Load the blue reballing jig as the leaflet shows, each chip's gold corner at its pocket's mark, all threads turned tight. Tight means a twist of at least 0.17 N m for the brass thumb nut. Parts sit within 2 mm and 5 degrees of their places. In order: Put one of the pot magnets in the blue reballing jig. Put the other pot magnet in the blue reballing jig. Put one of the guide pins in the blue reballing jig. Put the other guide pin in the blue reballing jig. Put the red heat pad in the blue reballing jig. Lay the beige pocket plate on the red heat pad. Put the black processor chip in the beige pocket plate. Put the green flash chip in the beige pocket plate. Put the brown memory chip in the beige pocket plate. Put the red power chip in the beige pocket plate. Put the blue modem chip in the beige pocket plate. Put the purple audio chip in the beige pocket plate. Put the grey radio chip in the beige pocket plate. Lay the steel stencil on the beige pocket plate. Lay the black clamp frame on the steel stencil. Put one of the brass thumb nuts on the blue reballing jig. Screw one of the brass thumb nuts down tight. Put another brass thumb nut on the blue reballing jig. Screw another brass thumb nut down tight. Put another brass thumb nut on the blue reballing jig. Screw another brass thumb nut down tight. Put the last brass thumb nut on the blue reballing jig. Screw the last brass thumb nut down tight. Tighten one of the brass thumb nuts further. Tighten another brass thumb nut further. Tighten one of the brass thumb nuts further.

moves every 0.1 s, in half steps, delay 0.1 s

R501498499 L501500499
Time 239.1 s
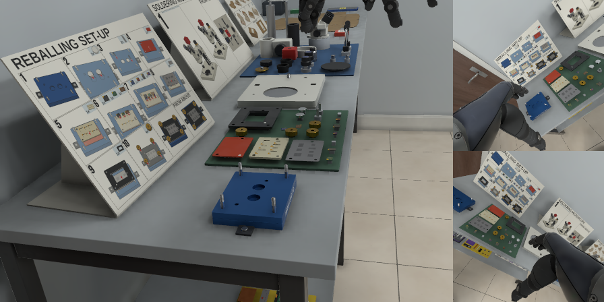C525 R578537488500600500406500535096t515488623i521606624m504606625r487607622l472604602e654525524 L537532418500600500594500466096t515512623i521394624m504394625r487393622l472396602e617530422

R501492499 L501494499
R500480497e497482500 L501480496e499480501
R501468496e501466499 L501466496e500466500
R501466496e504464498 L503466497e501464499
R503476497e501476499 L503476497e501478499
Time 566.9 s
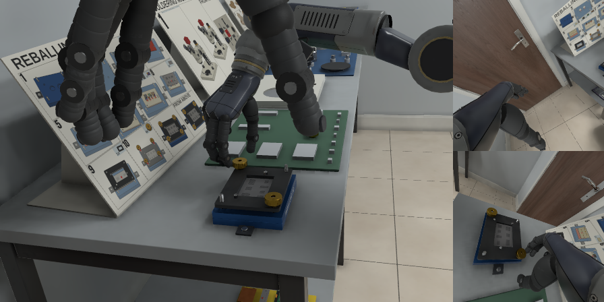C525 R493586430500600500428500431047t515514624i522575625m506578625r490540566l479539559e575548410 L491525313500600500596500472096t515512623i521394624m504394625r487393622l472396602e525495372

R551504501m500501500
R532504527i501504500
R501502534
R478502532m499493499
R473500535m497489499
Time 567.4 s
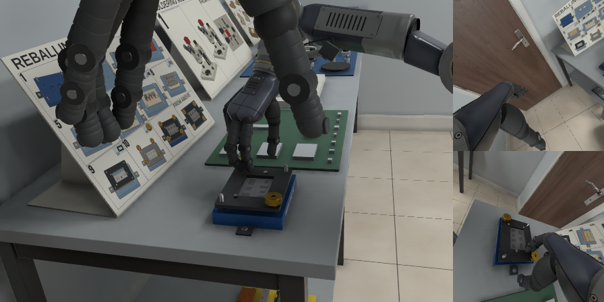C525 R501587430500600500429500430054t515515624i524579625m509588626r490540566l479539559e579549410 L492525312500600500596500472096t515512623i521394624m504394625r487393622l472396602e525495372

R476500538m497485498
R477500542i497494500m498485498
R480500525i496488500m499494499
R481496479i497486500m500502501
R492492444i499493500m501505501
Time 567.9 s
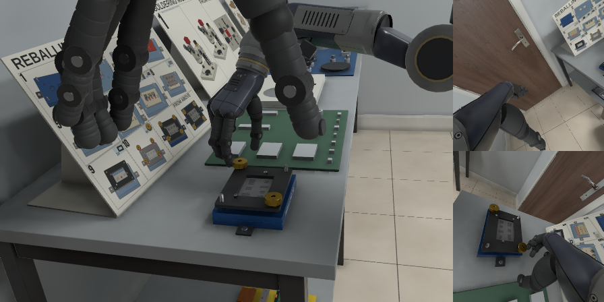C525 R493587437500600500427500431048t515514624i523580625m505574624r490540566l479539559e570547412 L491525313500600500596500472096t515512623i521394624m504394625r487393622l472396602e525495372

R525496438i501500500
R550502462i501503500
R551504501
R531502529
R501502534
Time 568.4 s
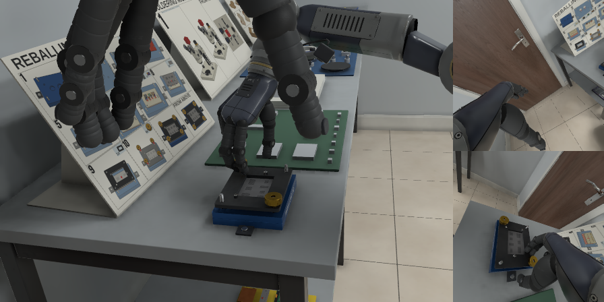C525 R501587428500600500428500431051t515515624i523579625m507583626r490540566l479539559e581549410 L492525312500600500596500472096t515512623i521394624m504394625r487393622l472396602e525495372

R480502533
R473500535m497489499
R476500538m497485498
R479500543i498494500m498485498
R481498526i497488500
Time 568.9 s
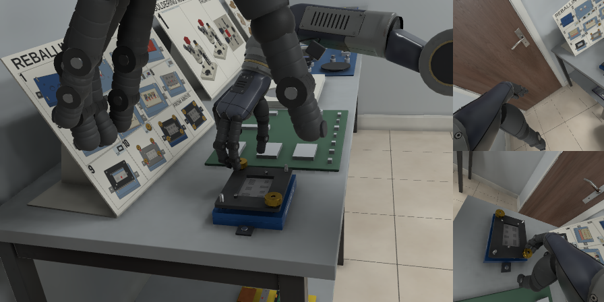C525 R496587435500600500428500430055t515514624i526590625m506578625r490540566l479539559e572547413 L491525312500600500596500472096t515512623i521394624m504394625r487393622l472396602e525495372

R480496481i498486500m500501501
R490494444i499490500m500505501
R525496438i500499500
R551500460i501503500
R551504501
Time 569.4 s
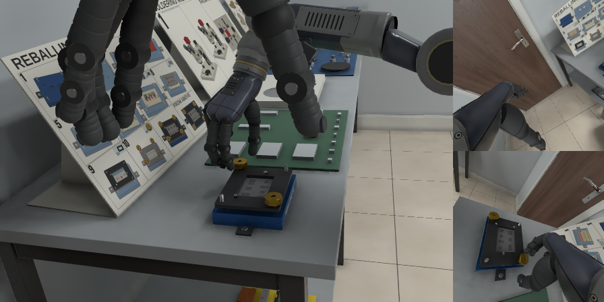C525 R496586428500600500428501431048t515515624i523576625m506579625r490540566l479539559e579549410 L491525312500600500596500472096t515512623i521394624m504394625r487393622l472396602e525495372

R532504530
R501502534i500501500m500499500e476494499
R478502532m499492499
R471502533m497488499
R477502536m498485498
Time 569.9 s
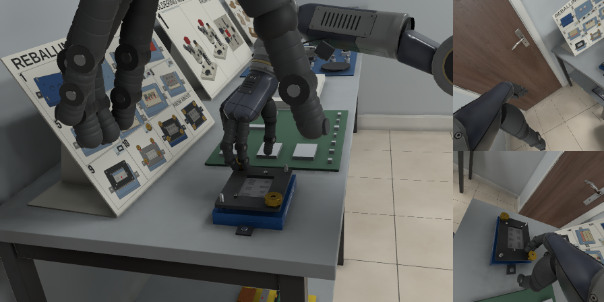C525 R498587432500600499429500430056t515514624i525582625m507589626r490540566l479539559e575548411 L491525312500600500596500472096t515512623i521394624m504394625r487393622l472396602e525495372

R480500542i497494500m499487498
R481498526i496488500m500495499
R480496481i498486500m500502501
R484494447m501505501
R501494452i501500500
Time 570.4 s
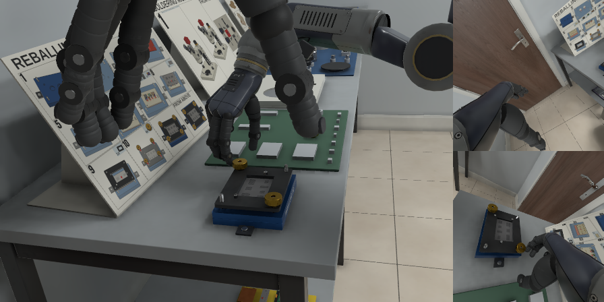C525 R493587436500600500428500431047t515514624i523578625m506575624r490540566l479539559e570546412 L491525313500600500596500472096t515512623i521394624m504394625r487393622l472396602e525495372

R513496471i501503500
R511498488
hold
hold
hold
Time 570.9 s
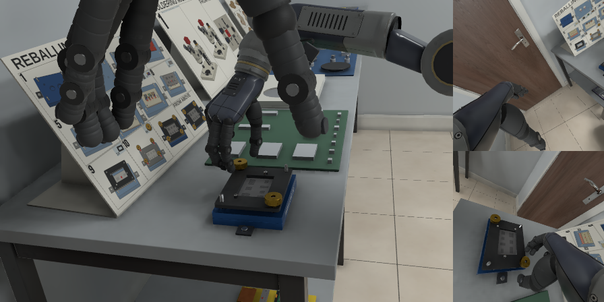C525 R494586429500600500428500431050t515515624i524579625m507579625r490540566l479539559e574548410 L491525312500600500596500472096t515512623i521394624m504394625r487393622l472396602e525495372

R503484500t500505500i500495500m500495500
R510470507
R529472530500504500500t500505500i500495500m500495500
R549484556500508500500t500504500i500495500m500495500
R565492577500508500500t500503500i500498500m500498500
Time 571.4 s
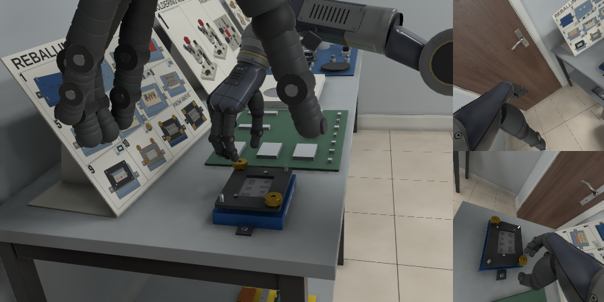C525 R498581433500600500426500432040t515519624i524574625m507574625r490540566l479539559e575548411 L491525312500600500596500472096t515512623i521394624m504394625r487393622l472396602e525495372

R578496589500510500500t501517497i499492499m499492498r500500498l500500498
R582498594500510500500t500504500i500498500m500498500r499500500l501500500
R582500594500510500500t501515496i499492498m500492498r500500498l500501499
R581500595500512500500t500493501i500503500m500503501r500500501l500500501
R577504591500510500500i500503501m500503501e473492526
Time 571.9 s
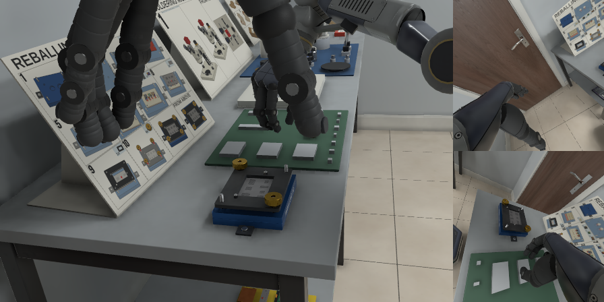C525 R519581458499600500420499440019t516532623i523566624m506567624r490540565l479539558e577548416 L491525312500600500596500472096t515512623i521394624m504394625r487393622l472396602e525495372

R563520573500508497500
R546534551500506497500
R525538526
R507534507
R501520499
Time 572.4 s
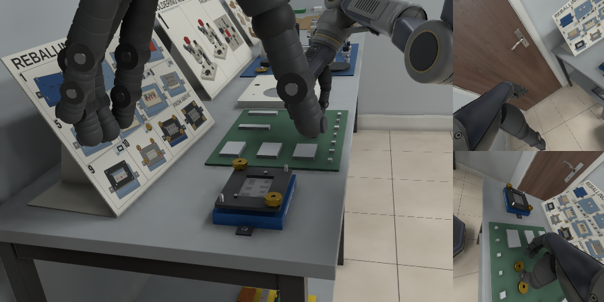C525 R531588473500600499417500445033t515523624i523571626m506571625r490540566l478539559e574547420 L491525313500600500596500472096t515512623i521394624m504394625r487393622l472396602e525495372

hold
hold
R500498497
hold
hold
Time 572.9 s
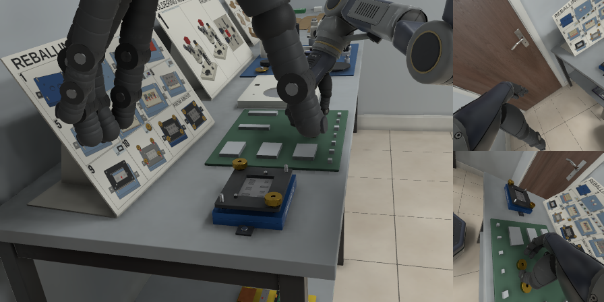C525 R531590472500600500417500444033t515523624i523571626m506571625r490540566l478539559e574548420 L491525312500600500596500472096t515512623i521394624m504394625r487393622l472396602e525495372

R500498497
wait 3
R501510499
R503520500
R503520500
R501516499
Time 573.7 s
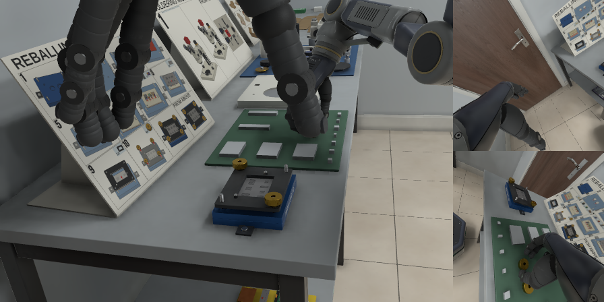C525 R531593472500600500417500445033t515523624i523571626m506571625r490540566l478539559e575548419 L491525312500600500596500472096t515512623i521394624m504394625r487393622l472396602e525495372

R501508499
R501502499
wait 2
Rt500504500i500495500m500496500
Rt500505500i500494500m500495500
Ri500494500m500495500
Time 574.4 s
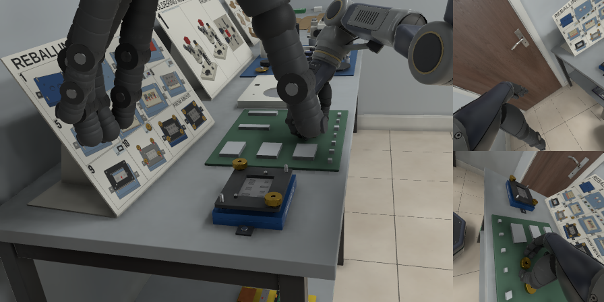C525 R531595472500600500417500444029t515525624i524569626m506569625r490540566l478539559e575548419 L491525312500600500596500472096t515512623i521394624m504394625r487393622l472396602e525495372

Rt500504500i500494500m500495500
Rt500504500i500494500m500495500
Rt500501500i500494500m500495500
Rt500499500i500499499m500495500
Rt500501500i500496499m500499500
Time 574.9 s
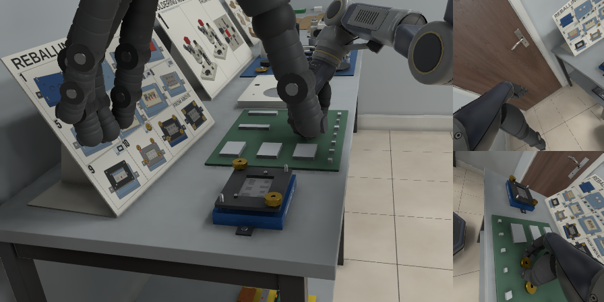C525 R531594472500600500417500444019t515528625i524562626m506562626r490540566l478539559e575548419 L491525312500600500596500472096t515512623i521394624m504394625r487393622l472396602e525495372

Rt501510498i499495498m500498499r500500499
Rt501516496i499492498m500496498r500500497l501500497
hold
Ri499492498m500495498r500500497
Ri498491498r500500497l501501497
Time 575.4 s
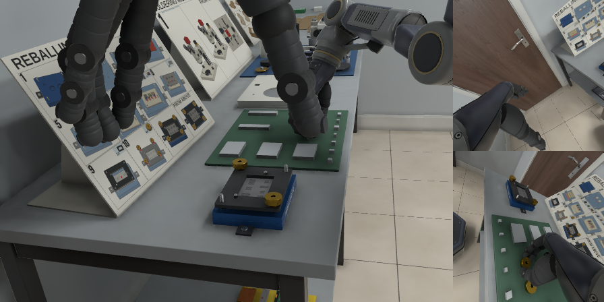C525 R531594472500600500417500444017t515529624i524561626m507561625r490540563l479539557e575548419 L491525312500600500596500472096t515512623i521394624m504394625r487393622l472396602e525495372

Rt502513497
Ri498491497r500500497
R501496499r500501497l500500498
R501482499
R500462497
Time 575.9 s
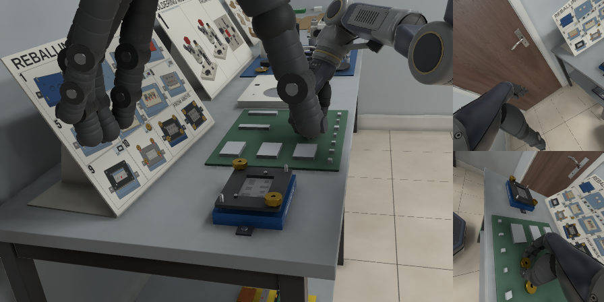C525 R531593472500600500417500445017t515529625i524561626m507561625r490541559l479540553e575548419 L491525312500600500596500472096t515512623i521394624m504394625r487393622l472396602e525495372

R494440489501498501500r500501498l500501498
R485428472500494500500
R464448439500488500500t503514496
R443476408500482500500t503516495i498491497m499494497r499501499l500501499
R434492395500478500500t503518495i498490497m499493497
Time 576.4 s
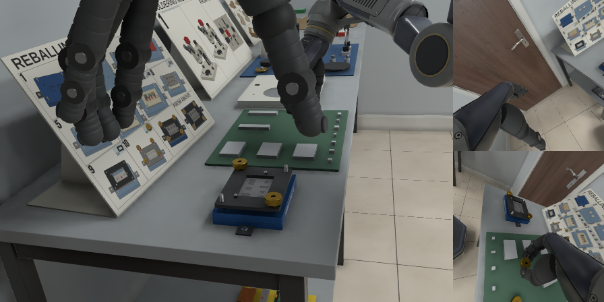C525 R525580463500600500421500439017t515529625i524561626m507560625r490541557l479541551e575548418 L491525312500600500596500472096t515512623i521394624m504394625r487393622l472396602e525495372

R433496390500476500500t503518494i498489496r499501499
R433500390499478501500r500501499
R434498392499478501500
R434498392499478501500e481496485
R431498392499478501500e471492484
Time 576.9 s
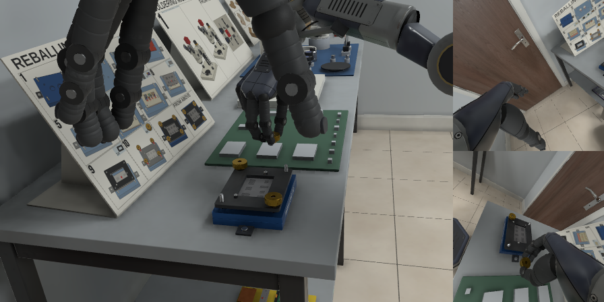C525 R504580431500600500437500422016t516530624i524561626m506560625r490543556l478542551e577549411 L491525312500600500596500472096t515512623i521394624m504394625r487393622l472396602e525495372

R433500390500478500500e464490486
R436498396500478500500e458488486
R443500408499480501500e458486486
R454502424500484503500
R470510450500490503500t501517495i498488496
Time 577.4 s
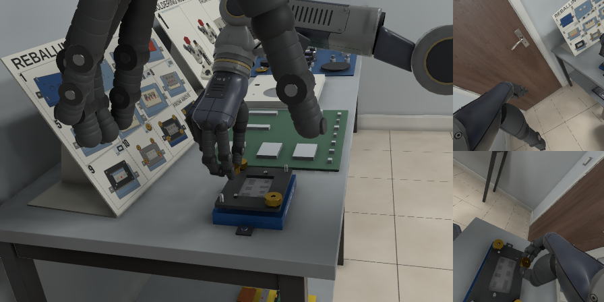C525 R487580405501600501453501412016t516530624i524561626m506560625r490543556l478542551e567545407 L491525312500600500596500472096t515512623i521394624m504394625r487393622l472396602e525495372

R486516474499494501500
R495512490
Rt501512496i499491497m500496498
hold
hold
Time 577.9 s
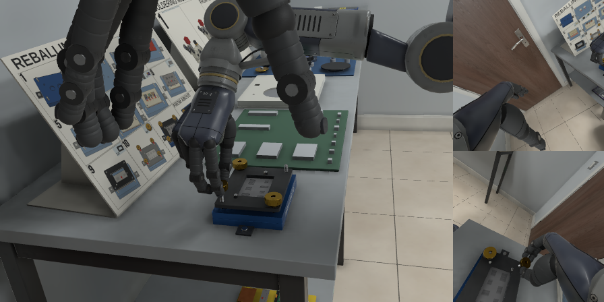C525 R485583401500600500456500410017t515529624i524561626m506560625r490543556l478542551e565545407 L491525312500600500596500472096t515512623i521394624m504394625r487393622l472396602e525495372

Rt501513497
hold
R504498501
hold
hold
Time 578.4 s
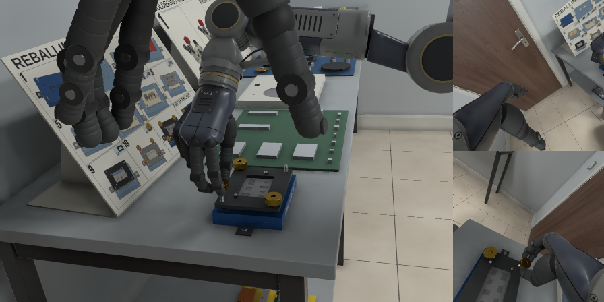C525 R485583402500600500456500410017t515529624i525561626m506560625r490543556l478542551e566545407 L491525312500600500596500472096t515512623i521394624m504394625r487393622l472396602e525495372

hold
R501500501498500496500
R500502503497500492500
R500502503497500494500
R503504500
R501506499
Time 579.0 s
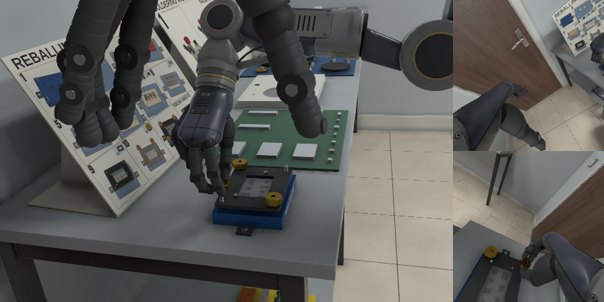C525 R485584402504600498456500410017t515529624i525561626m506560625r490543556l478542551e564544407 L491525312500600500596500472096t515512623i521394624m504394625r487393622l472396602e525495372

R501508499
R501506499500500500500t503514497
R503508500
R503508500
R503506500
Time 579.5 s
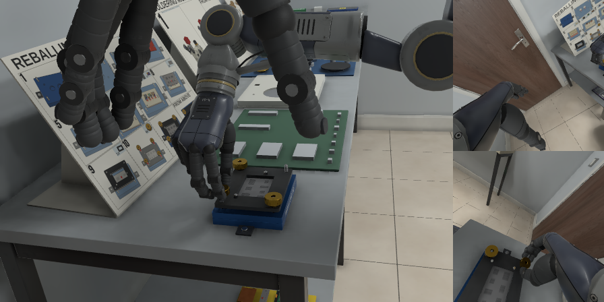C525 R485586402504600498456500410016t515529625i525561626m506560625r490543556l478542551e564544407 L491525312500600500596500472096t515512623i521394624m504394625r487393622l472396602e525495372

hold
Rt502513496i498490497m500496499
R503502500
Rt502515496
R503500500500502500500t502517494i497488496m500494497
R503500500500516500500t502518494
R503502500500534500500
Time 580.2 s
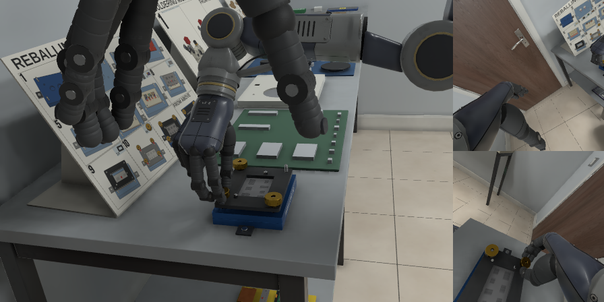C525 R485586402504600498454500411016t515530624i524561626m506560625r490543556l478542551e565545407 L491525312500600500596500472096t515512623i521394624m504394625r487393622l472396602e525495372

R503502500500560500500t503516495i498489496m500495498
R503502503500582500500t503518495i498488496m500494498
R503500503500594500500
R504502501500596500500
R503502500501592501500t504518494
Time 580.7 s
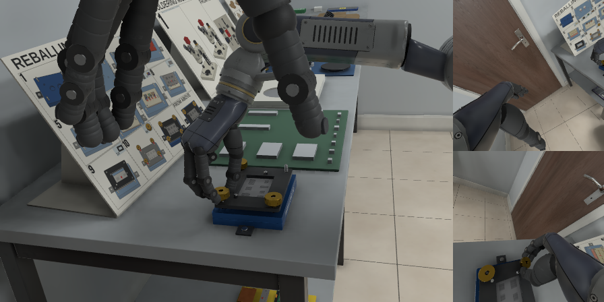C525 R485586402503600496413500451016t515530624i524561626m507561625r490543556l478542551e580549406 L491525312500600500596500472096t515512623i521394624m504394625r487393622l472396602e525495372

R503500500501588501500e535504497
R503500500500586500500
R503502500500586500500
R503502500501590501500
R501500499501592501500
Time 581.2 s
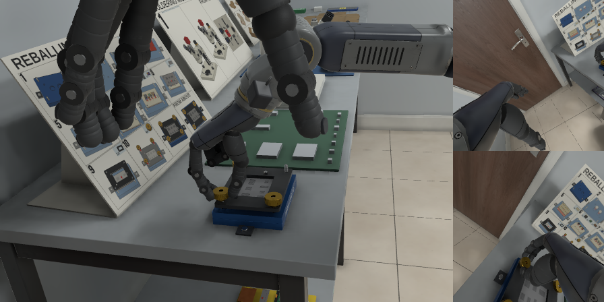C525 R486587402498600495408500539016t516530624i525561626m507560625r490543556l478542551e587550404 L491525312500600500596500472096t515512623i521394624m504394625r487393622l472396602e525495372

R500500500501570501500
R500500500500532500500
hold
hold
Rt503513497i498492498m499496499
